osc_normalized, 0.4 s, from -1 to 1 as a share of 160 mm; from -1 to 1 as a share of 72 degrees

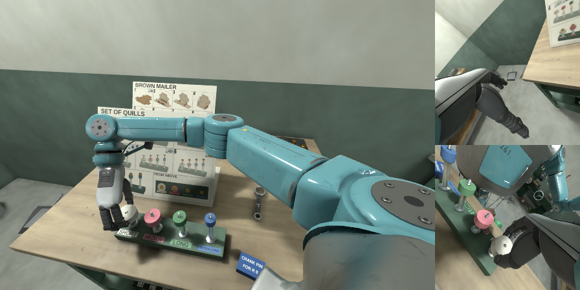R 497 -65 910, 0 0 -100, -75 66 0, 42, tips 15 17 124, 24 74 125, 7 74 125. L 516 236 1001, 0 0 -100, -100 0 0, 96, tips 15 12 123, 21 -106 124, 4 -106 125. Base. Head -46 36. Camera 157 -63 1309, 56 -58 -59, -72 -70 0

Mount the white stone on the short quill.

[0.002, 0.000, -0.047, 0.000, 0.000, 0.000, 0.42, 0.000, 0.000, 0.000, 0.000, 0.000, 0.000, 0.000, 0.000, 0.000, 0.000, 0.000, 0.000, 0.000, 0.000, 0.000, -1.00, 0.000, 0.000, 0.000, 0.000, 0.000, 0.000, 0.000, 0.000, 0.000, 0.000, 0.000, 0.000, 0.000, 0.000]
